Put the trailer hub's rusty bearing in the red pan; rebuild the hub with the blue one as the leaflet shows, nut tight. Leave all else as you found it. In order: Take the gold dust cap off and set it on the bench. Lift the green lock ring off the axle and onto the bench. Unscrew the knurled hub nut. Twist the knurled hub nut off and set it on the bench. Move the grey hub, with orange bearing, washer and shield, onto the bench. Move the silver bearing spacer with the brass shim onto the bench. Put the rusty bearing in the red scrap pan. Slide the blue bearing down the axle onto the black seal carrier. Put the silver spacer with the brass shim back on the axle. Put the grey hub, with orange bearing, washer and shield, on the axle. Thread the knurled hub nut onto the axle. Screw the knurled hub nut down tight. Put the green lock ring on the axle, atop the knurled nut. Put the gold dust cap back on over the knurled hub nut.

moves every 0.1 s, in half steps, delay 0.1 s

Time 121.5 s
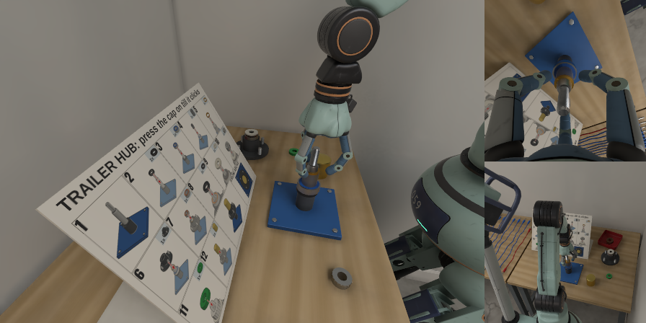C534 R544568353499600500519500402050t500467646i529516646m471516646e597438352

R500428500
R500436503t500499500i500501500m500501500
R495454512
R487470528t500498500i501501500m499501500
R475486551
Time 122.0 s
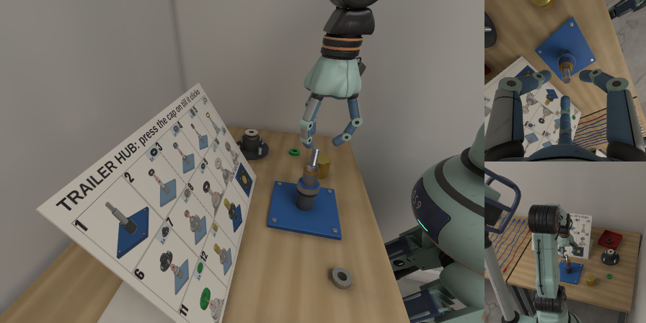C534 R543551356499600500519500402052t500466646i529517646m471517646e610433351

R467500569t500498500i502501500m498501500
R462512581i502501500
R459518587t500498500i503501500m498501500
R459522589t500498500i502501500m498501500
R459526589t500497500i502501500m497501500
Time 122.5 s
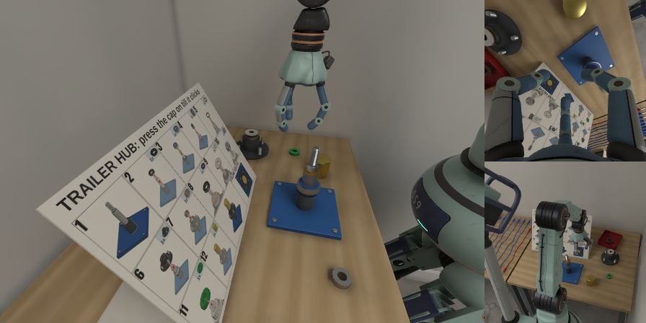C534 R534553375500600499519499402057t500463646i532518646m469518647e601436356

R459530589t500498500m498501500
R459532589t500498500i502501500m498501500
R460534588i502501500
R461536585t500498500i503502500m498501500
R461540585t500498500i502501500m498501500
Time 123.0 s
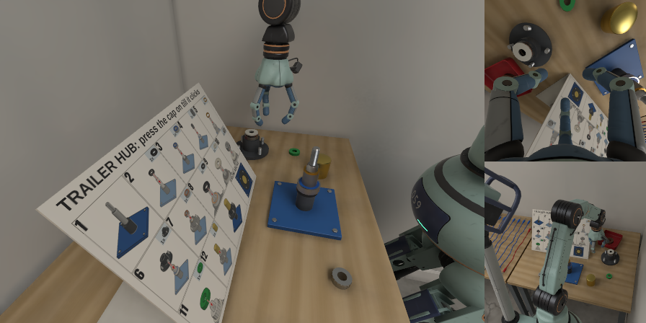C534 R522563402500600499519499402064t500460646i535520646m466520647e584448370

R461544583t500497500i502501500m498501500
R466546573t500498500m498501500
R471548560i502501500m498501500
R480544541t500499500i501501500
R489536523
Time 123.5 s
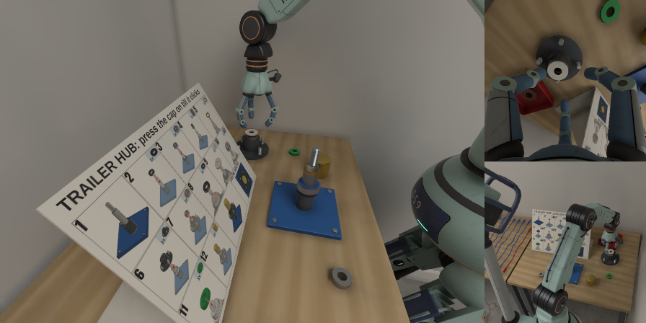C534 R513575419500600499519499402069t500458646i537521646m463521647e574462382

R495522510
hold
hold
hold
R500516500
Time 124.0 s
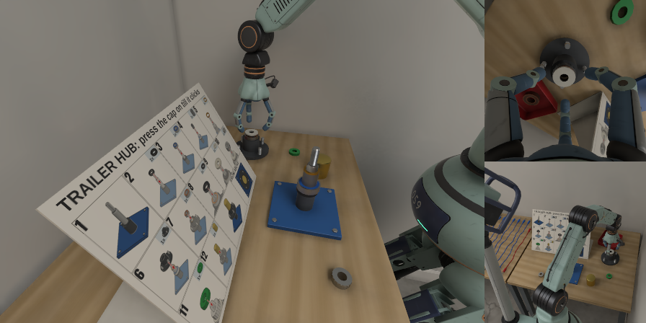C534 R513578421500600500519500402070t500457646i537521646m463521646e573464383

R498534501
R498544501
R500542500
R500534500
R502526499
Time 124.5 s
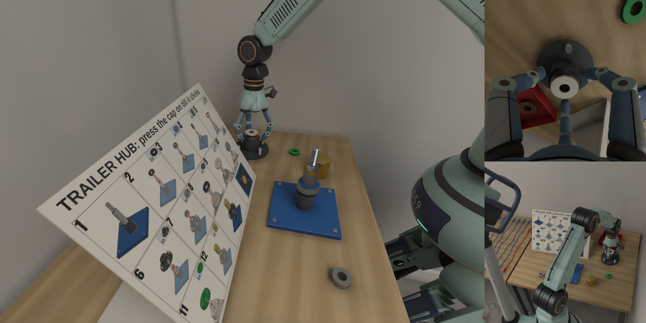C534 R513587421500600500519500402070t500457646i537521646m463521646e570468384

R500514500
hold
hold
Rt500505500i496498500m504498500
hold
Rt500505500i496497500m504498500
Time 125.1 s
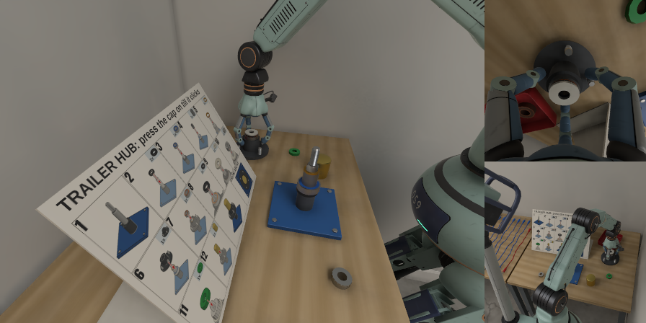C534 R513590421499600500519500402068t500458646i536521646m463521647e569470385

Rt500505500i496497500m504498500
Rt500505500i496497500m504498500
Rt500500501i496498500m504497500
Rt500499500i496498500m504497500
Ri496498500m499500500
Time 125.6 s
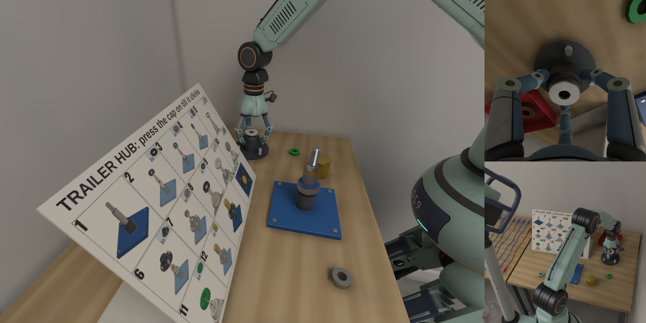C534 R513590421499600500519500402055t500463647i530517647m469518647e569470385

Rt500511497i490495497m510494497
Rt500528490i472484486m530483486
Rt500540480i458476469m545475469
Rt500542477i455474464m547473463
Ri457474465
Rt500539478i457475466m545472464
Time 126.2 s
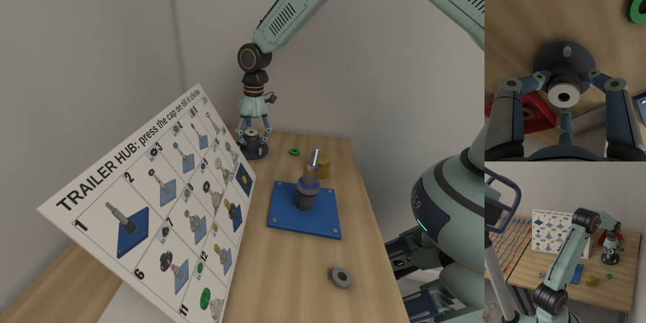C534 R513590421500600500519500402048t500468646i526515645m473518646e568470385

Rm544471464
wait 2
R500488500
R500482500
R500472500
R502462496
R505446490
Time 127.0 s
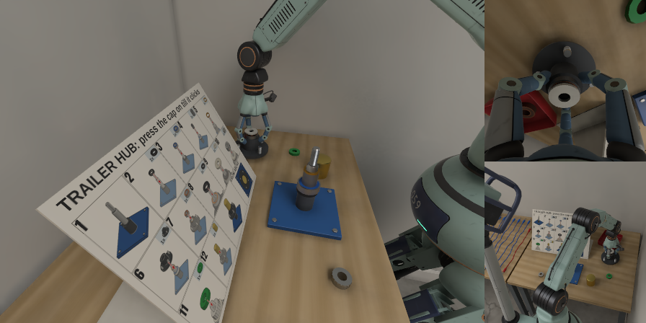C534 R512589421500600500519500402048t500468646i526515645m472518646e569469385

R508422482
R515410468
R523408453
R528416438
R530420431
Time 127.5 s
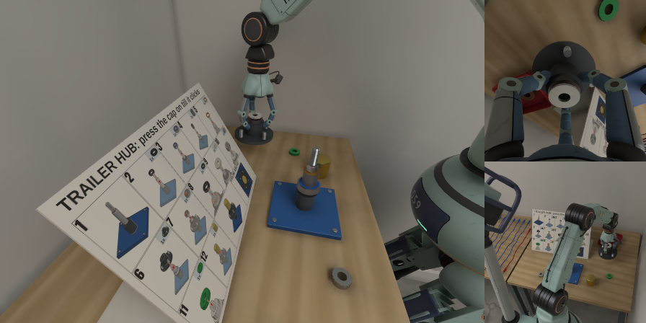C534 R516569413499600500519500402048t500468646i526515645m472518646e579454375

R534426427m544470463
R535430424
R536434420
R538438419
R539442417
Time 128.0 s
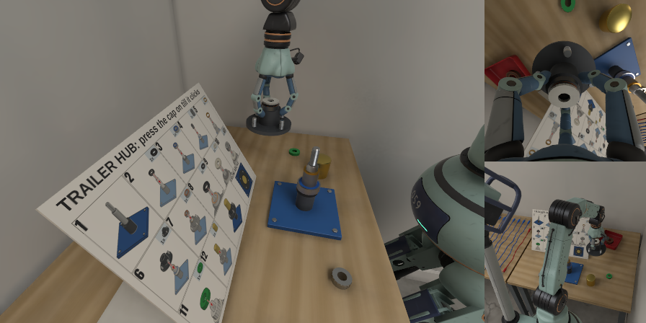C534 R525552392499600501519501402047t500468646i525516645m472517646e595440362

R538446416
R538448413
R538452413
R540460412
R539470415
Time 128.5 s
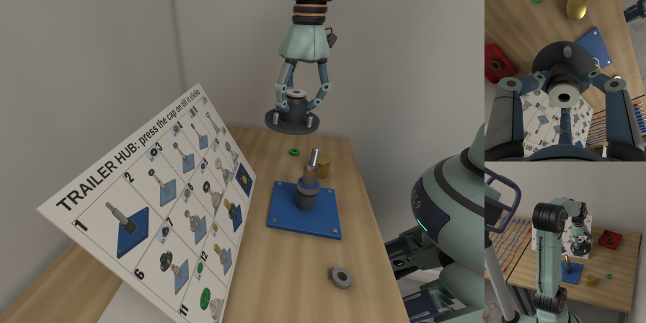C534 R536540369499600501519501402047t500468646i525516645m472517646e611432352

R533484426
R525500441
R515514463
R508518482
R503510495
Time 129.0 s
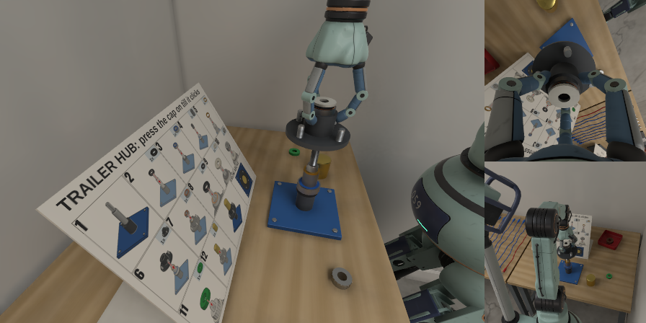C534 R543541354500600501519501402047t500468646i525516645m472517646e617431350

hold
hold
hold
Ri459474467
R500494500
R500508500
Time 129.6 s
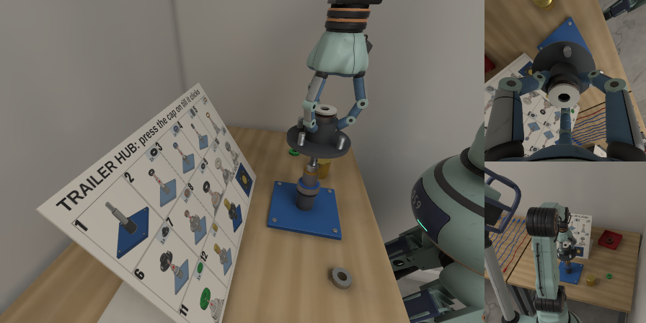C534 R543544353500600500519500402047t500468646i525515645m472517646e615431350

R503524500
R503534500497500500500
R501538502
R501538502
R501536502498500501500
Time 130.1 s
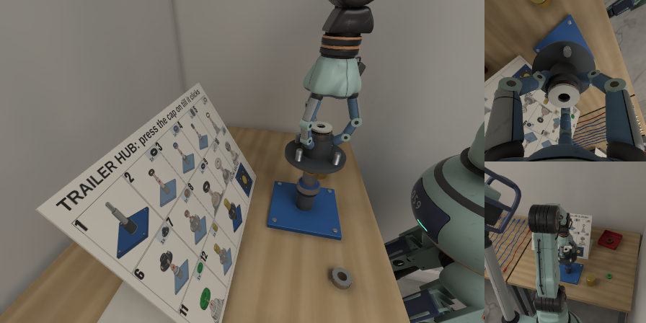C534 R543555353500600499519499402047t500468646i525515645m472517646e608433351

R503530500497500500500
R500522500
R500512500i457475465m545473464
R501504502
R503500500
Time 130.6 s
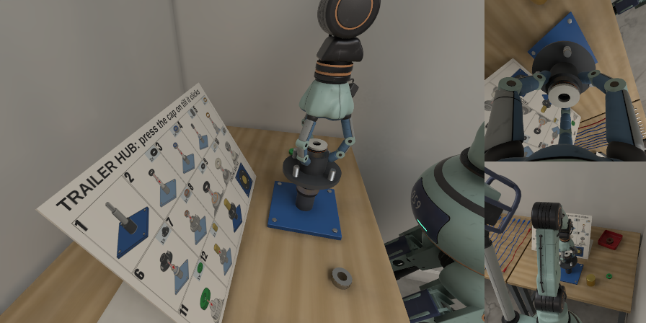C534 R543562353500600497519497402047t500468646i525516645m472518646e602435352

R502500499
R502502499
R501504502
R503504500
R502504499i459474467
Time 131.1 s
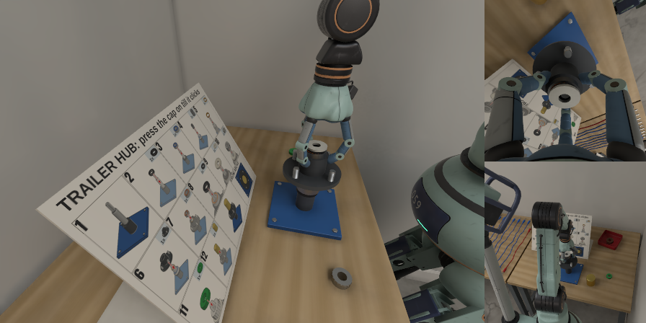C534 R544564353501600497519497402047t500468645i525516645m472518646e601436352

hold
hold
hold
hold
R500488500
hold
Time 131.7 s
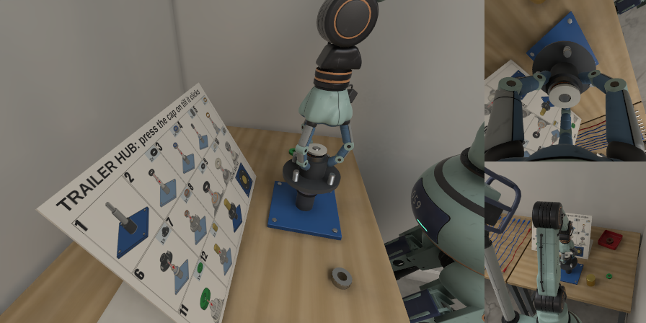C534 R543565353500600497519497402047t500468645i525516645m472518646e600436352

hold
hold
R501500502
R501510502
R500516500
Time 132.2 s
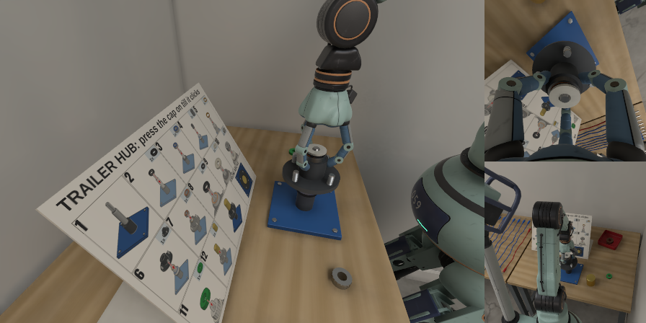C534 R543566353500600498519497402047t500468645i525516645m472518646e600436352

R502516499
R502514499
R501520502t500530485i465479477m537476476
R500512500t500511497i487492495m514491495
R500498500t500499500i501500500m499500500
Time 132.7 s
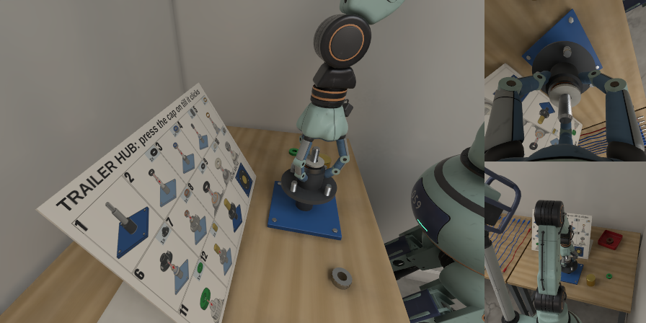C534 R543572353500600497519497402048t500468645i526516645m472518646e594439352

Rt500497500i502501500m497501500
Rt500496500i503502500m496502500
Rt500491500i509505500m492503500
Rt500491501i511506501
Rt500495501i507503501m495501500
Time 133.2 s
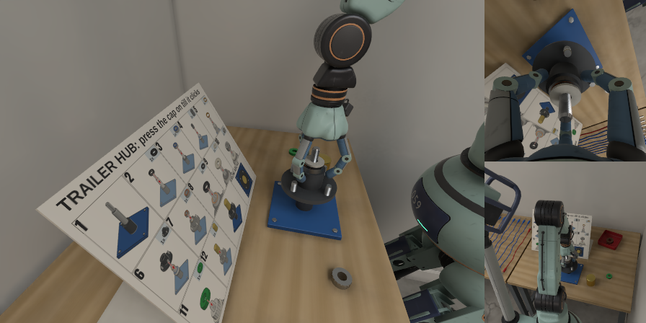C534 R543572353500600498519498402063t500460646i533520646m466521646e594439352

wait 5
R500502500
hold
hold
hold
R500478500
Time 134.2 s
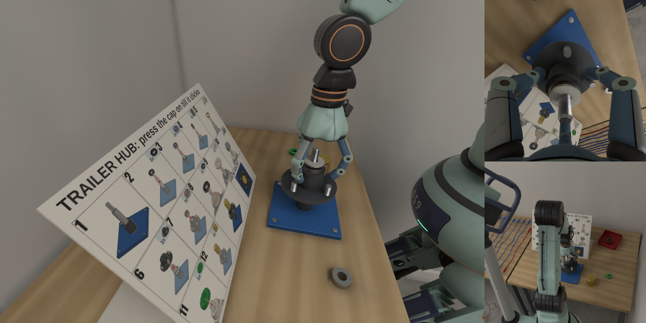C534 R543573353500600498519498402071t500457647i538522647m463521646e594439352

R500452500
R500428500
R502416499t500501500i499499500m501500500
R498420494500496500500i499500500
R494434487500492500500
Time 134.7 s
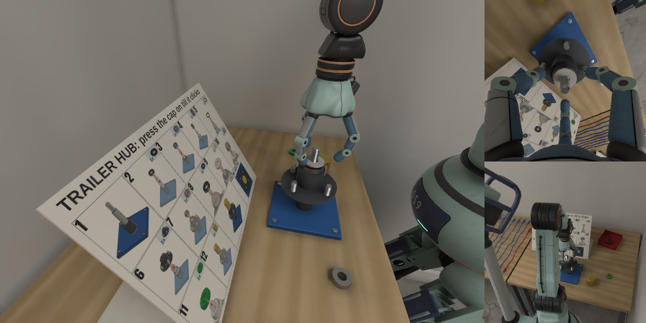C534 R543556353500600498520498402070t500457647i537521647m463521646e608433351

R488460465500490500500t500507499i492495499m508495499
R485486444500490500500t500503500i497498500m503498500
R486514424502486499500t500512498i486492497m514492497
R491534412502482499500t500499500i500500501m499500500
R500550406500482500500t500499501i502501501m498501501
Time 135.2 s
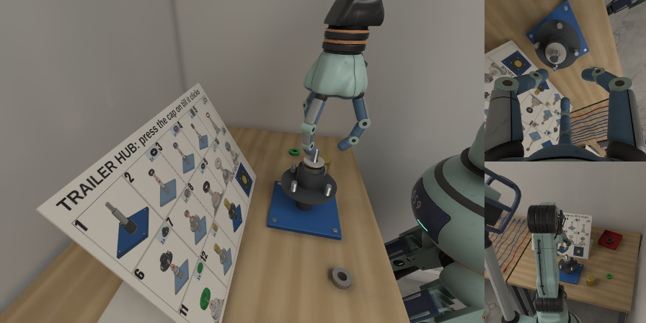C534 R541550342500600499529499404056t500463646i531518646m469518646e609433349

R510562411498482501500t500498501i504502501m496502502
R521570418498482501500
R526576424498482501500t500501500i499500500
R530582434500482500500t500508498i489494497m510494497
R531586444500482500500t500504500i497498500m503498500
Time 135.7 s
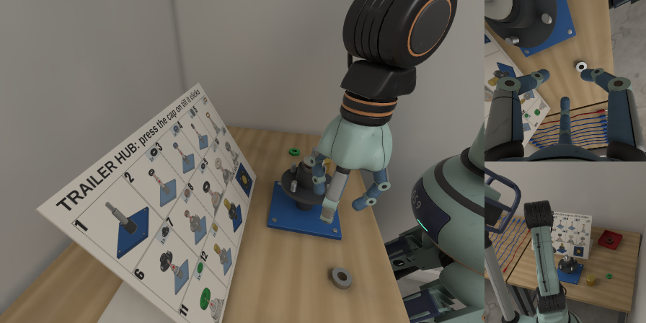C534 R544567318500600500545500411057t500464647i531518647m468518647e597438341

R527586458498482501500t500513497i485491495m516491495
R523582472498484501500t500498501i502501501m498501501
R515568484500488500500t500498501m497502501
R508548493500492500500
R503526497
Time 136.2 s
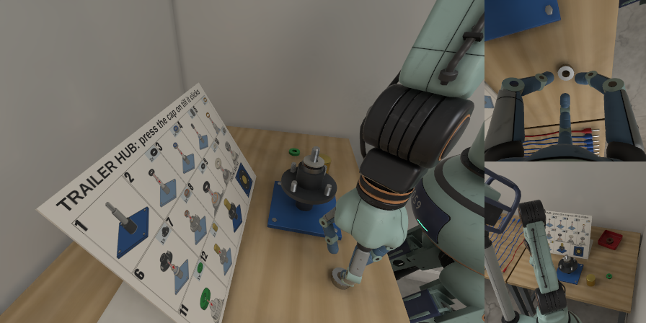C534 R551589308500600501558501418042t500470646i524514645m475514646e583448330

Rt500499500
hold
R498500501
hold
hold
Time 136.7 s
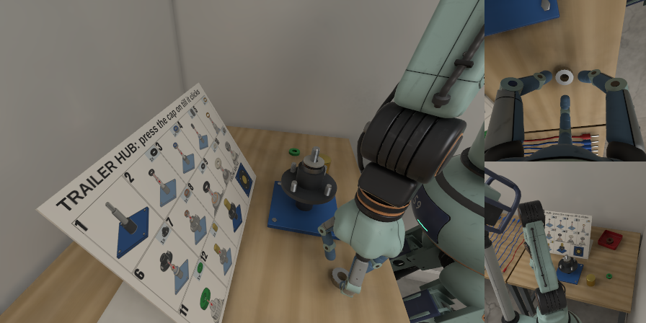C534 R551592308500600500559500419048t500468646i527516646m472516646e580450329

R500516500
R500530500
R500532500
R500524500
hold
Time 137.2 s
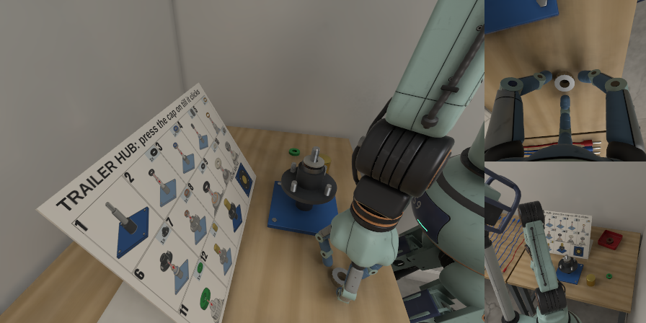C534 R551598308500600501559500419048t500468646i527516646m472516646e576454327

R500502500
R500500500
Rt500505500i496498500m504498500
hold
Rt500505500
Rt500505500i496498500m504498500
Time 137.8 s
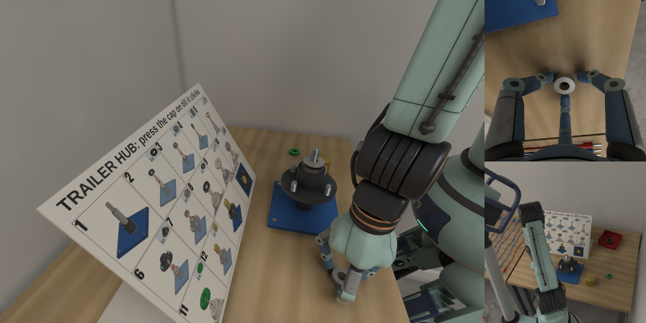C534 R551599308500600500559500419042t500471646i525514646m475515646e576454326

Rt500505500m504498500
Rt500505500i497498500
Rt500505500i496498500m504498500
Rt500499500m504498500
Rt500499500i496498500m499500500
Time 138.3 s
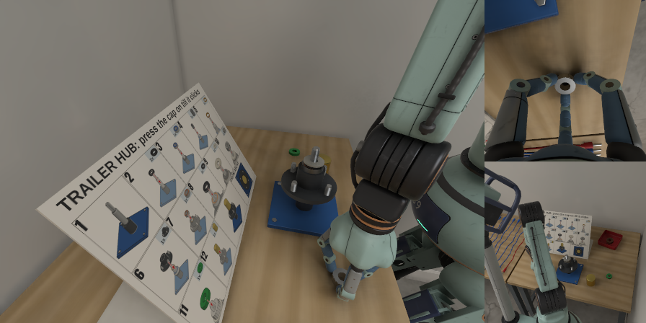C534 R551599308500600500559500419030t500477647i520512647m480512647e576454326

Rt500504499i498498499m503498499
Rt500508498i494496497m507495497
Rt500508497i493496496m508495496
hold
hold
hold
